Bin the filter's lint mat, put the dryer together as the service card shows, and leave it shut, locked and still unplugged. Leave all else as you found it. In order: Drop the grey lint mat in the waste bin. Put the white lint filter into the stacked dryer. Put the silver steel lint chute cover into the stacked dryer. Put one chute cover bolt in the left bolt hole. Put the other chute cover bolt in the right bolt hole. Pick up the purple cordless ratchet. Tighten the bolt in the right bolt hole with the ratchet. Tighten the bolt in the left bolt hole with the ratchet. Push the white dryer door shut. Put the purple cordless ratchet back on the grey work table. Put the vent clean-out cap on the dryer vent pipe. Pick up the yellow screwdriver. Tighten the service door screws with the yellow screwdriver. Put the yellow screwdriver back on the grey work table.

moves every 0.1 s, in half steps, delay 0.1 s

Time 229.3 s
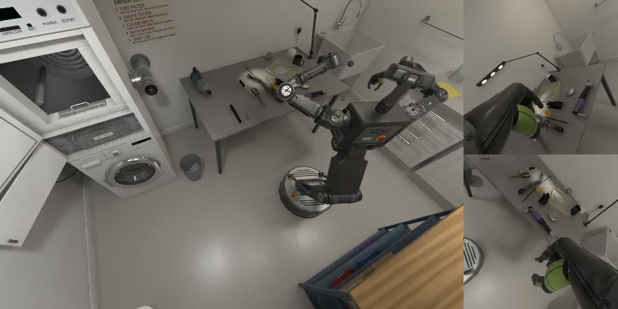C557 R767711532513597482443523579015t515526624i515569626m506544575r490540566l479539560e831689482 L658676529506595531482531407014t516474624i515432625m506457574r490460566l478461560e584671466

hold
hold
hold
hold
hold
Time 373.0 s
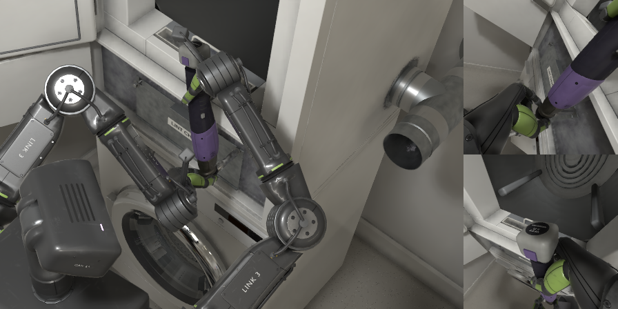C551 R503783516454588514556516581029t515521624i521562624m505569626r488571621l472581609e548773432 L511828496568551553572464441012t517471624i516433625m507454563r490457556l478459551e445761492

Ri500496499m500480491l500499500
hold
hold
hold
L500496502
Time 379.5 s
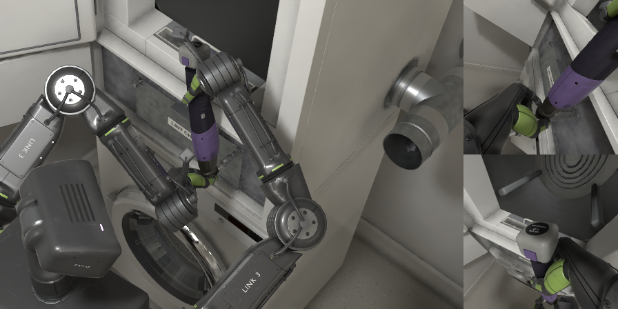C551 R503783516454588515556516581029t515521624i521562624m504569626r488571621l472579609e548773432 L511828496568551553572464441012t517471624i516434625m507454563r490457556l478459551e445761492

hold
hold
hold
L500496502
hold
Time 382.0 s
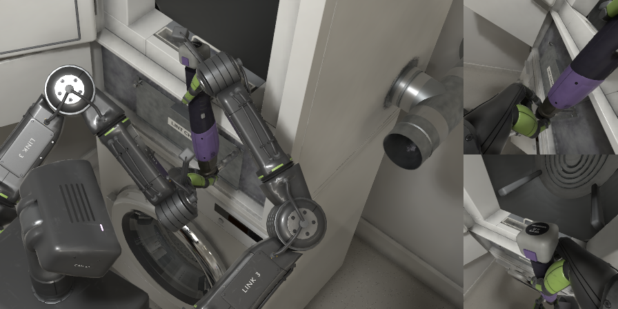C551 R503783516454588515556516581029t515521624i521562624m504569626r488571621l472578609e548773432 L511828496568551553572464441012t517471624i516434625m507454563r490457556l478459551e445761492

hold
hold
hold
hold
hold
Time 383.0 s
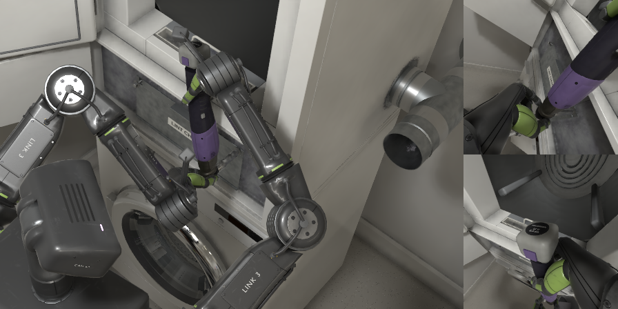C551 R503783516454588515556516581029t515521624i521562624m504569626r488571621l472578609e548773432 L511828496568551553572464441012t517471624i516434625m507454563r490457556l478459551e445761492

hold
hold
hold
hold
L498498502
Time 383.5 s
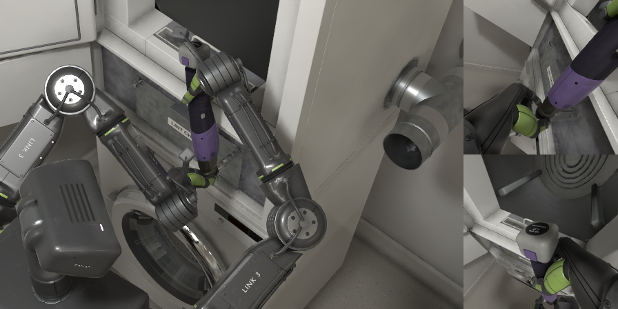C551 R503783516454588515556516581029t515521624i521562624m504569626r488571621l472578609e548773432 L511828496568551553572464441012t517471624i516434625m507454563r490457556l478459551e445761492

hold
hold
L498496502
hold
Lt507469488
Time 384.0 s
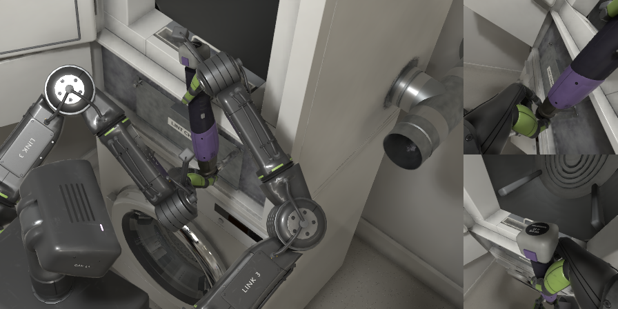C551 R503783516454588515556516581029t515521624i521562624m504569626r488572621l472578609e548773432 L511828497568551553572464441012t517471624i516434625m507454563r490457556l478459551e445761492

hold
hold
Rt502534488r500494499l500499500
hold
hold
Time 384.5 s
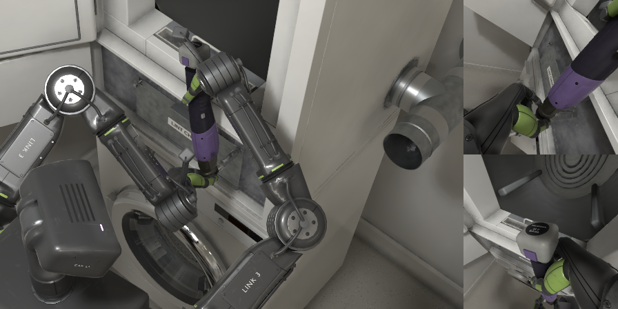C551 R503783516454588515556516581029t515521624i521562624m504569626r488572621l472578609e548773432 L511828496568551552572464441012t517471624i517434625m507454563r490457556l478459551e445761492

hold
hold
hold
hold
hold
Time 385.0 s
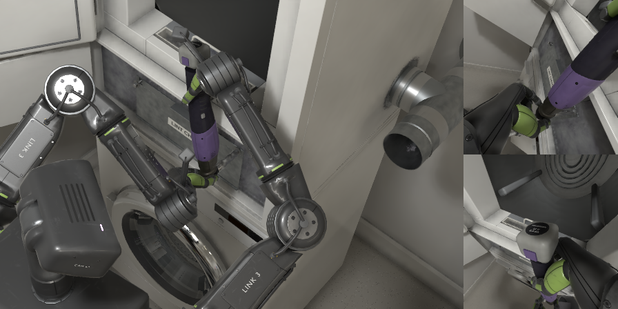C551 R503783516454588515556516581029t515521624i521562624m504569626r488572621l472577609e548773432 L511828496568551552572464441012t517471624i517434625m507454563r490457556l478459551e445761492

hold
hold
hold
hold
hold
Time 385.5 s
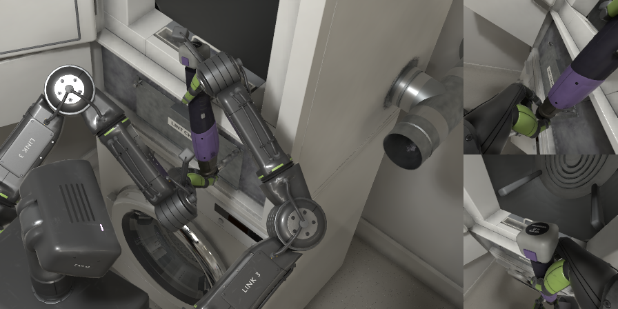C551 R503783516454588515556516581029t515521624i521562624m504569626r488572621l472577609e548773432 L511828496568551552572464441012t517471624i517434625m507454563r490457556l478459551e445761492

hold
hold
hold
hold
hold
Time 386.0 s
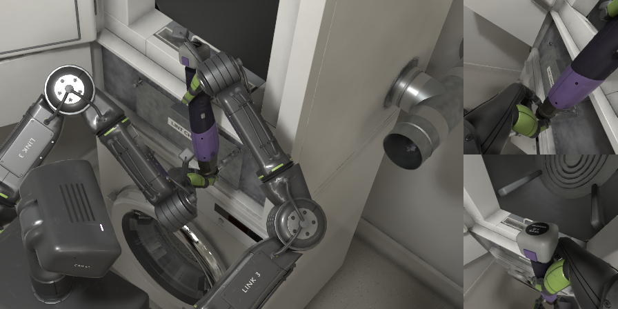C551 R503783516454588515556516581029t515521624i521562624m504569626r488572621l472577609e548773432 L511828496568551552572464441012t517471624i517434625m507454563r490457556l478459551e445761492

hold
hold
hold
hold
hold
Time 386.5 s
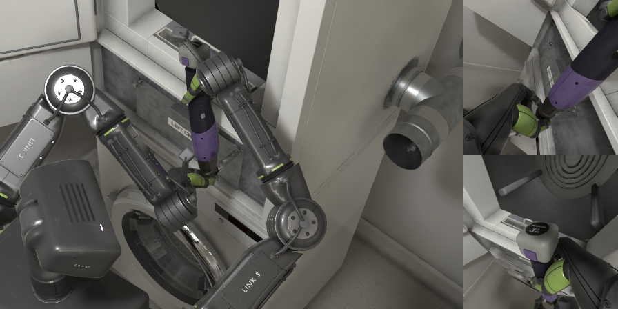C551 R503783516454588515556516581029t515521624i521562624m504569626r488572621l472577609e548773432 L511828496568551552572464441012t517471624i517434625m507454563r490457556l478459551e445761492

hold
hold
hold
Rt501532489i500496499m501481492l500499500
Rt500529491i500497500m501483494r500495499
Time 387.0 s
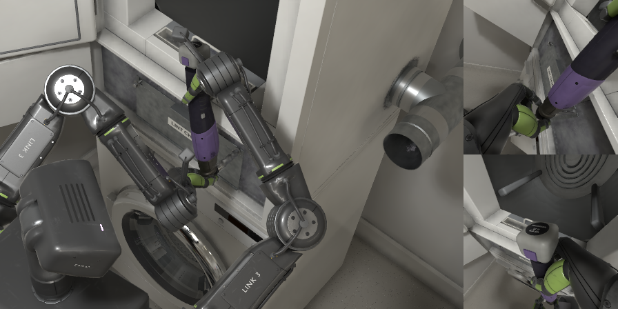C551 R503783516454588515556516581029t515521624i521562624m504569626r488572621l472577609e548773432 L511828496568551552572464441012t517471624i517434625m507454563r490457556l478459551e445761492

Rt500526492i500498500m501484494
Rt500524493m501485495
Rt500523493r500496499
Rt500522494i500497499m501484494
hold
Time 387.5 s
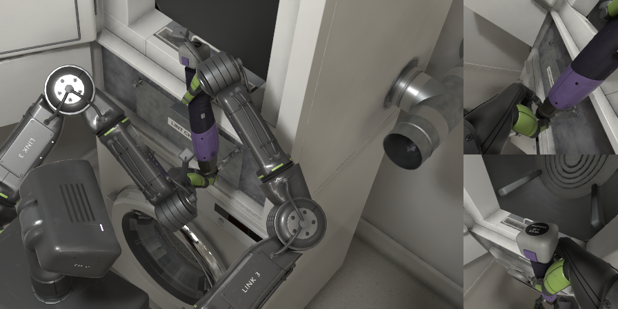C551 R503783516454588515556516581031t515521624i521564625m504569626r487572621l472576609e548773432 L511828496568551553572464441012t517471624i517434625m507454563r490457556l478459551e445761492

Rt500521495
Ri499498500m500485495
hold
Rt500521495
hold
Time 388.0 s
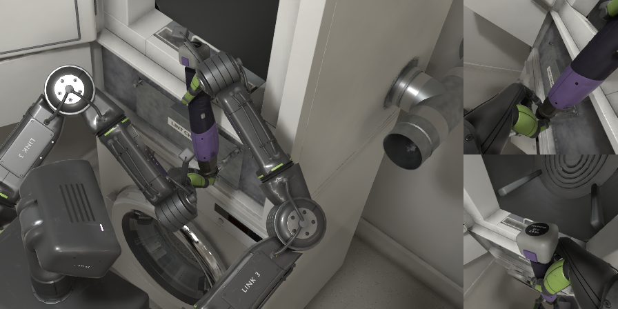C551 R503783516454588515556516581032t515520624i521565625m504569626r487572621l472576609e548773432 L511828496568551553572464441012t517471624i517434625m507454563r490457556l478459551e445761492

Rt500520495
hold
hold
L499496504
L501496506
hold
hold
L501496506
L503496507
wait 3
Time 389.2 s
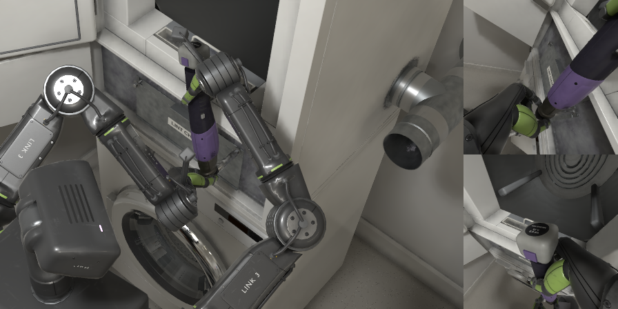C551 R503783516454588515556516581032t515520624i520565625m504569626r487572621l472576609e548773432 L511828497568551552572464441012t516471624i516434625m507454563r490457556l478459551e445761492

L502496509
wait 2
Rt500524494i500496499m500484494
Rt502533489i500490497m500482493r501495499l500499500
Rt502535488m501481492
Rt502535488m501480492
Ri500494499r500494499l500499500 L503496507
hold
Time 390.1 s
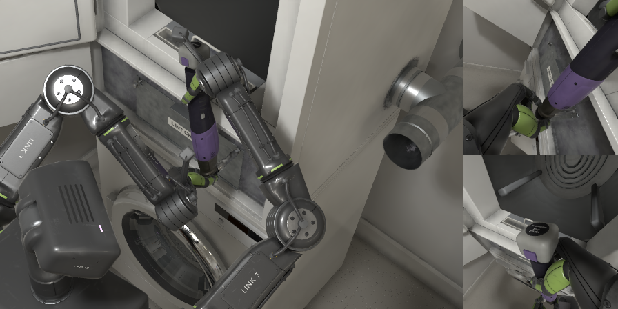C551 R503783516454588515556516581029t515521624i521562624m504569626r488572621l472575609e548773432 L511828497568551552572464441012t516471624i516434625m507454563r490457556l478459551e445761492

hold
hold
Ri499493498l500498500
hold
L503496507
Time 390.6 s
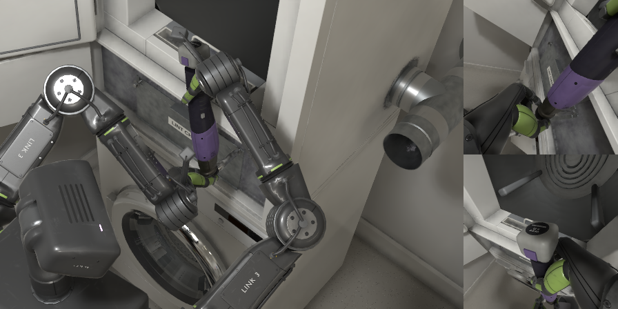C551 R503783515454588515556516581029t515522624i521562625m504570626r487572621l472574609e548773432 L512828497568551552572464441012t516471624i516434625m507454563r490457556l478459551e445761492

Rm501479491l501498500
hold
hold
hold
hold
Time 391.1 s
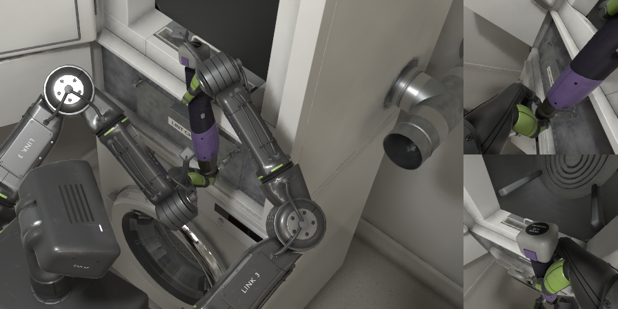C551 R503783516454588515556516581029t515522624i521562625m504570626r487572621l473572609e548773432 L511829497568551552572464441012t516471624i516434625m507454563r490457556l478459551e445761492

Rl500499500
R500494498
hold
hold
R500494498 L503496507
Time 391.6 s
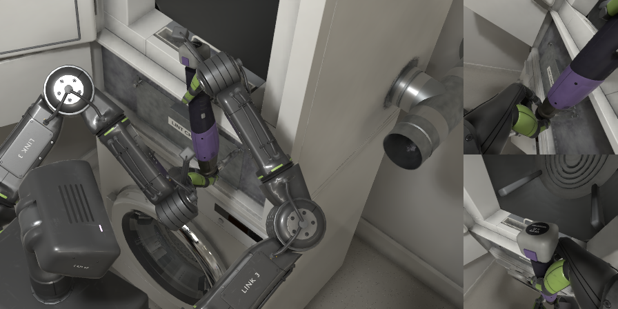C551 R503783516454588515556516581029t515522624i521562625m504570626r487572621l473571609e548773432 L511829497568551552572464441012t516472624i516434624m507454563r490457556l478459551e445761492

hold
Rt501534488l500499500
Lt507468487i504529488
hold
Rm501478491l500498500 L503496507
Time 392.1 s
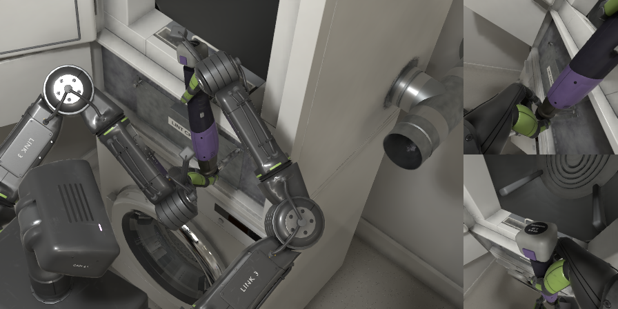C551 R502783517455588514556516581029t515523624i521563625m504570626r487572621l473570609e548773433 L511828497568551552572464441012t517472624i515435624m507454563r490457556l478459551e445761492

hold
hold
Rl500498500
hold
hold
Rt500533488l500498499
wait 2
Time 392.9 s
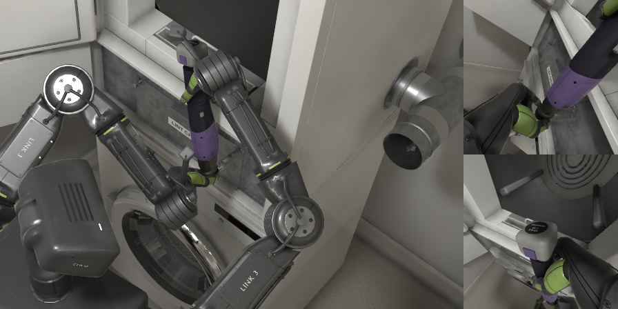C551 R502783516455588514556516582029t515522624i521563625m504570626r487572621l473565609e548773433 L512828497568551552572464441012t516472624i515435624m507454563r490457556l478459551e445761492

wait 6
Rt499531489i499495499m501480492
Rt499528491i499496499m501481492
Rt498525492i500497499m501482493
Rt498523493m501483493r501494499
Rt498522494m501483494
